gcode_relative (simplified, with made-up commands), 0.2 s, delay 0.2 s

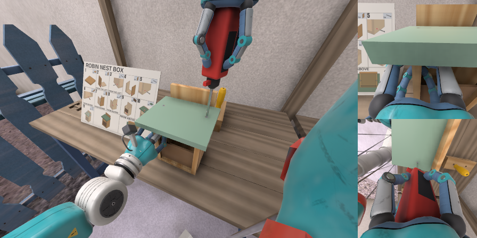R 280 -286 1196, -1 0 -100, -18 -98 0, 35, tips 0 -25 122, 26 0 122, 0 24 122, -23 0 122. L 391 -199 989, 43 -90 0, -63 -30 71, 16, tips 0 15 122, 15 0 123, 0 -15 123, -16 0 123. Base. Head -42 38. Camera 139 -57 1250, 59 -53 -62, -67 -74 0

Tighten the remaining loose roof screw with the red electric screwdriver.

T1 G91 G1 X0.0 Y0.0 Z0.0 A0.0 B0.0 C0.0 S20.6
T2 G91 G1 X0.0 Y0.0 Z0.0 A0.0 B0.0 C0.0 S1.5
T2 M100 (middle) 0.0 0.0 -1.0
